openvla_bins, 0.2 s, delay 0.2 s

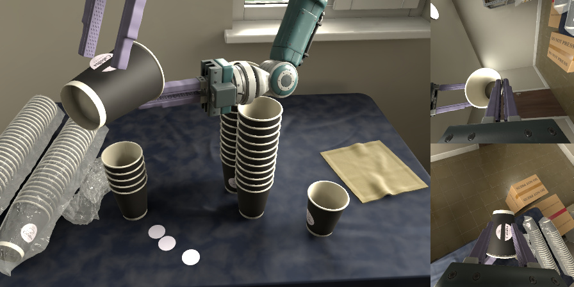R -132 -107 419, -30 93 24, -86 -37 35, 40. L -107 -67 526, -92 19 -35, -3 84 54, 5. Camera 1433, -1 -78 -63

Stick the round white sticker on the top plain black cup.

128 129 128 128 128 128 127 128 128 128 128 128 128 0
